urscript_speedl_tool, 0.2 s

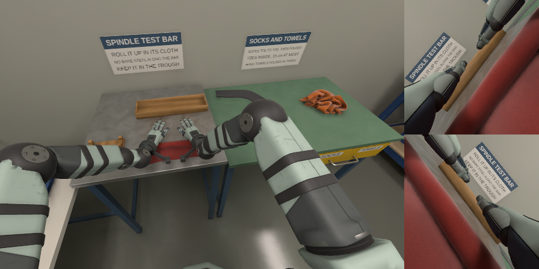R -62 601 524, -18 88 43, -35 -47 81, 25, tips 46 87 62, 23 121 81, 4 128 86, -15 122 82. L -185 599 507, 3 87 49, -6 49 -87, 24, tips 46 -87 62, 23 -120 81, 4 -128 86, -14 -118 86. Base. Camera 1462, 0 74 67, 100 0 0

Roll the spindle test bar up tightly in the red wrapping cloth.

speedl(in_tool([-0.002, 0.001, 0.004, 0.00, 0.00, 0.00]), a=5) # right
rq_move(177) # right
set_thumb([0.000, 0.000, 0.000]) # right
set_index([0.000, 0.000, 0.000]) # right
set_middle([0.000, 0.000, 0.000]) # right
set_ring([0.000, 0.000, 0.000]) # right
speedl(in_tool([-0.001, -0.002, 0.004, 0.00, 0.00, 0.00]), a=5) # left
rq_move(180) # left
set_thumb([0.000, 0.000, 0.000]) # left
set_index([0.000, 0.000, 0.000]) # left
set_middle([0.000, 0.000, 0.000]) # left
set_ring([0.000, 0.000, 0.000]) # left
set_base([0.000, 0.000, 0.00])
